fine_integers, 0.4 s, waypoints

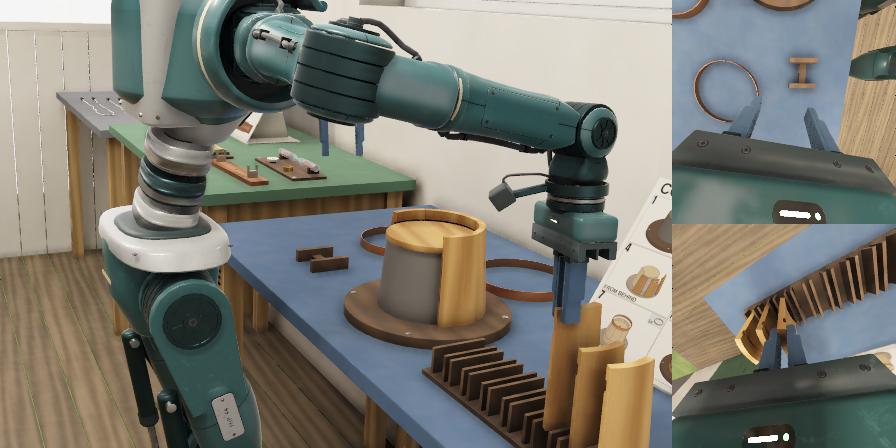R 290 -566 988, -1 -8 -100, 25 97 -8, 10. L 401 219 1023, -4 -25 -97, -98 22 -1, 61. Base. Camera -355 -1211 1330, 45 85 -28, 89 -45 4
28973,-56626,98838,-3955,-31121,1222,982,40067,21919,102268,18357,-22969,2469,6051,0,0,0

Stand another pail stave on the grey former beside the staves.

28576,-48574,101838,-9326,-29761,1337,0,40133,21908,102208,18312,-22931,2558,6051,61,14,-2
